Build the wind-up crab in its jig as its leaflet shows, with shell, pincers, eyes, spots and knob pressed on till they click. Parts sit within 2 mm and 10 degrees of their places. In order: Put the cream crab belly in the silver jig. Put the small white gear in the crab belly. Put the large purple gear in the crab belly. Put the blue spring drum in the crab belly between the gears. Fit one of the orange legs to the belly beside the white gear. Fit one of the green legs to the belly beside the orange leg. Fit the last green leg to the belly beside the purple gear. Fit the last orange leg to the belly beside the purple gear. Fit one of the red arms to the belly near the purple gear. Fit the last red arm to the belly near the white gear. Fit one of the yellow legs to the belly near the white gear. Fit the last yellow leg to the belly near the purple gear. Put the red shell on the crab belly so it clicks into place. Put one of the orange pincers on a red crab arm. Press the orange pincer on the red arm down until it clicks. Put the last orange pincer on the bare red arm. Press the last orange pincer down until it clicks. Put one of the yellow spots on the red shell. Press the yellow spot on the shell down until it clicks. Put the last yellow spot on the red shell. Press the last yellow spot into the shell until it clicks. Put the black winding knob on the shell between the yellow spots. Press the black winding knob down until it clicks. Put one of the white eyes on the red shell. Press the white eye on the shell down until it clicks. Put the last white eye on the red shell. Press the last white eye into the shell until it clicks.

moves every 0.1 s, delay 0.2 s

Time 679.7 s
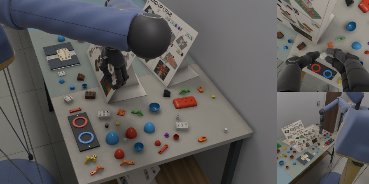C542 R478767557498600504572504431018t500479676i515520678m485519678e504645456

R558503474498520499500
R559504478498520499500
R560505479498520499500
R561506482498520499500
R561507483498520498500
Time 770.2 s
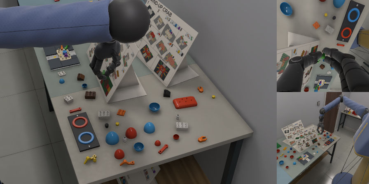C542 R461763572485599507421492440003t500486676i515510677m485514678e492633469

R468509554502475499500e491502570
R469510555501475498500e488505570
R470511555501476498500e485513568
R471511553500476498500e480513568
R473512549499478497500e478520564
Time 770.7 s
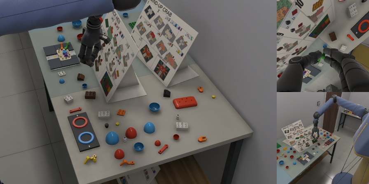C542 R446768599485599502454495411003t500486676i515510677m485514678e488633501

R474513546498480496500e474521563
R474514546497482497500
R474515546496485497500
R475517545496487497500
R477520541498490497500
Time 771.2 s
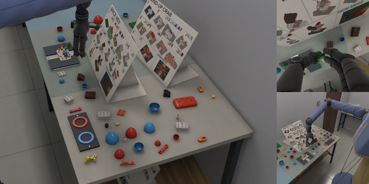C542 R432777626490599492492491401003t500486676i515509677m485514678e474641539

R481520535499494498500
R485519527500497499500e476522529
R490517518501499499500e485522518
R494513510
R496509505501500499500
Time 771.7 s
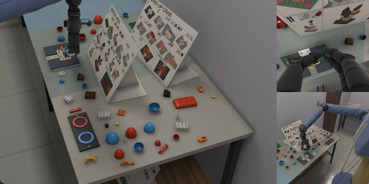C542 R421789647495599486506486401003t500486676i515509677m485514678e453651566

R497505502
R498501501
hold
R499499500
hold
hold
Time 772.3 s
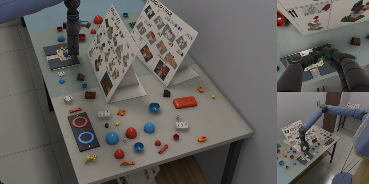C542 R421792648495599487506487401003t500486676i515509677m485514678e452653568

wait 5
R499500500
hold
hold
hold
R499500499
R499502499
R500504498500499501500m500495498
R500505498
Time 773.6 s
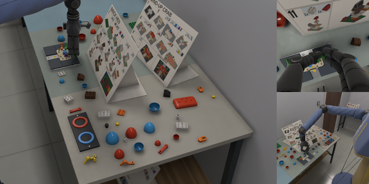C542 R421793648495599487506487401003t500486676i515509677m485514678e452654568

R499505499
R498505500
R498503500
R498501500
hold
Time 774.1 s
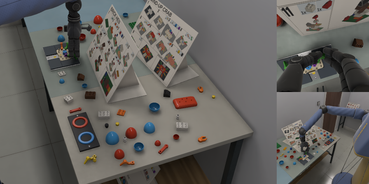C542 R421796648494599487507487401003t500486676i515509677m485513677e452656568

R499499499
hold
R499499500
hold
hold
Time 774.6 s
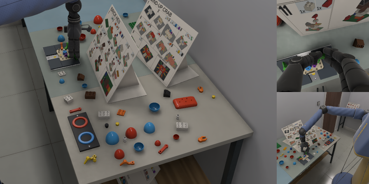C542 R421797648495599487507487401003t500486676i515509677m485513677e452657568

Rt500502500m500497499
Rt500501500m500499500
Rt500499500i500501500m500501500
Rt500498500i500503500m500502500
Rt500497500i500504500m500503500
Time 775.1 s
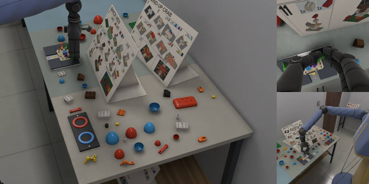C542 R421797648495599487507487401003t500486677i515509677m485514678e452657568

hold
Rt500498500i500504501
Rt500498500i500504501
hold
R498497500
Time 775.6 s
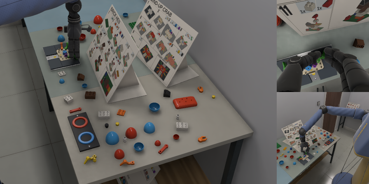C542 R421797648495599487507487401010t500483677i515514677m485517678e452657568

R498495500i500502500m500501500
R499493500
R499491499
R499490499
R499490500
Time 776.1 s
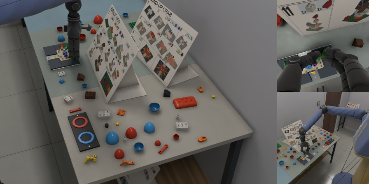C542 R421795648495599487507487401014t500481677i515517678m485518678e452656568

R499492500
R499495500
hold
hold
hold
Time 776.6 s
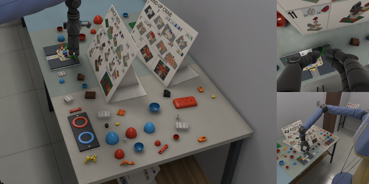C542 R421791648494599487507487401014t500481677i515518678m485518678e453653567

R499497500t500498500i500502500m500502500
R499495499
R499491497t500498500
R500488495
R504484488
R507482479501501500500
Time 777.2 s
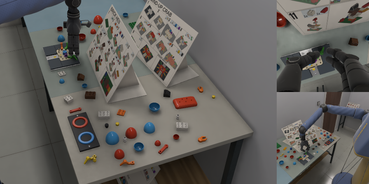C542 R421789647495599487507487401018t500479677i515519678m485519678e453652566

R511483467
R516485457500502500500
R519487449500503500500e531487457
R520489444500504500500
R521491442501504499500
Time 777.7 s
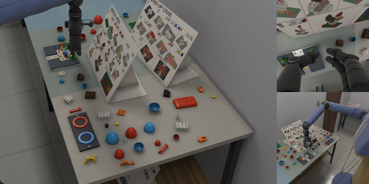C542 R427781633495599489504489401018t500479677i515520678m485520678e465645552

R522494439501504499500
R523496439500505500500
R523497440500505500500e523496441
R523499441500505499500e520496440
R523501440500505499500e518500436
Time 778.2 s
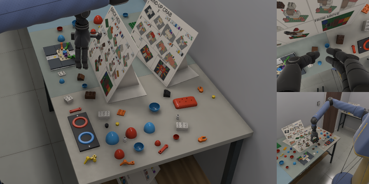C542 R441777596495600492495492400018t500479677i515520678m485520678e485639513

R522502440501505500500e514504434
R523501440501505499500e511502432
R523501440500505499500e507501434
R522501440500505499500e504503430
R522500440501505499500e499504428
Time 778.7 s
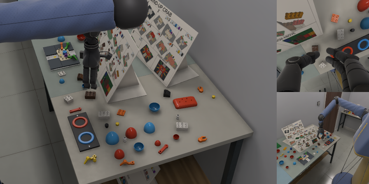C542 R453778566496600495486495401018t500479677i515520678m485520678e492639483

R523499439501505499500e494504427
R522499440500505499500e491505427
R522500440500505499500e487507427
R523502440501505498500
R523505440501505498500
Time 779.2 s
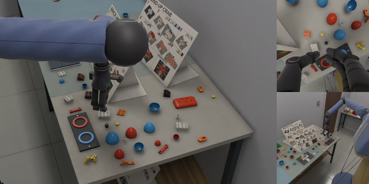C542 R466779532497600498477497403018t500479677i515520678m485520678e490641442

R522506441500504499500
R521508445500504499500
R519511452500503499500e474517449
R517512458500502499500e476516458
R513513466e480513469
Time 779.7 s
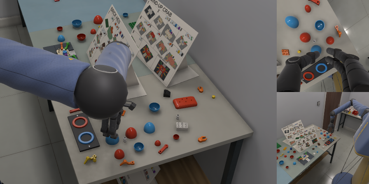C542 R479782499499600500468500405018t500479677i515520678m485520678e477647404

R510513474500501499500e485509479
R506511483
R503508490
R501505495
R499502498
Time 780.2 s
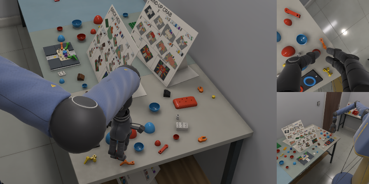C542 R487790482499600501466500406018t500479677i515520678m485520678e467654388

hold
R499499500
hold
hold
hold
R498500500
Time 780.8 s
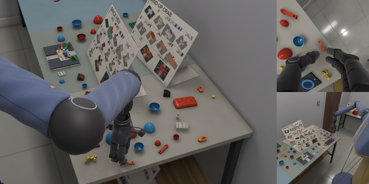C542 R488792480500600500466500406018t500479677i515520678m485520678e467654387

R498504500500501500500
R498508499
R499511499500501500500
R499512500500501499500
R498510500500501499500
R498507501
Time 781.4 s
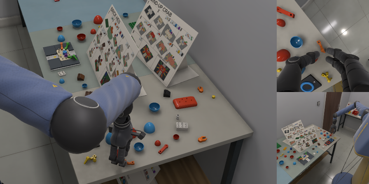C542 R487796480500600500464500407018t500479677i515520678m485520678e468655389

R498504500
R498501499500500500500
hold
R499498500
hold
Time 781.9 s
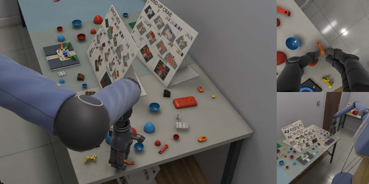C542 R487800480500600500464500407018t500479677i515520678m485520678e469655391

hold
Rt500504500i500497500m500496500
Rt500505500i500496500m500495500
Rt500505500
Rt500504500i500496500m500495500
Rt500501500i500501500m500499500
Rt500503498i500498499m500498499
Rt500505498i500496499m500497499
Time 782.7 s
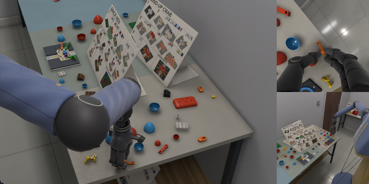C542 R487800480500600500464500407008t500485677i515516678m485515678e469655391

hold
hold
hold
hold
R499497500m500499500
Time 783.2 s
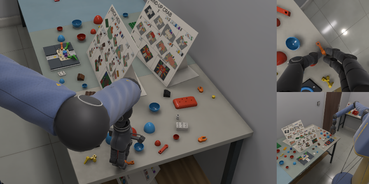C542 R487800480500600500464500407003t500487676i515515678m485511677e469655391

R499495500
R498489501
R496483504i500496499
R494477510500498500500
R491472517499496500500
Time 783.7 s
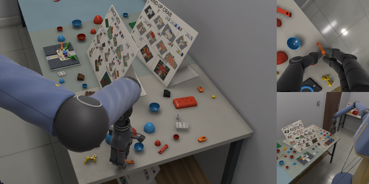C542 R487798480500600500464500407003t500487676i515515678m485510677e469655390

R485470529499493500500
R480472539499490500500
R476476548499486500500
R474482553499482500500
R472486556499480500500
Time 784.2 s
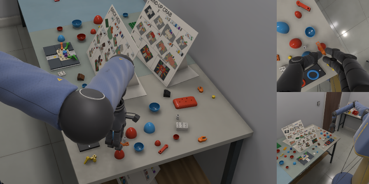C542 R481784493501600500474500404003t500487676i515515678m485510677e473653396

R470490558499479500500
R471493559499478500500e524496566
R471494559500478500500e520495569
R471495559500478500500e515496568
R471497557500478500500e511499568
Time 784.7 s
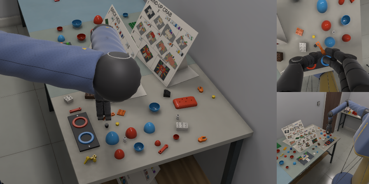C542 R465777528502600498516498401003t500487676i515515678m485510677e489650438

R471496559500478499500e507498569
R472497558500478499500e503500570
R472498558500478499500e498501567
R472497559501478499500e494499567
R471497558500479500500e491501564
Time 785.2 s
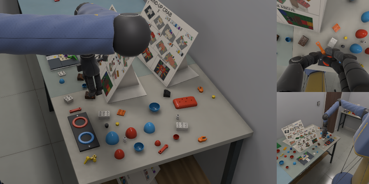C542 R451777557503600498553496415003t500487676i515515678m485510677e493649471

R472496559500479500500i500495498e488498563
R471501557501478499500
R471502558501478499500
R471503557501479499500
R471504557501479499500
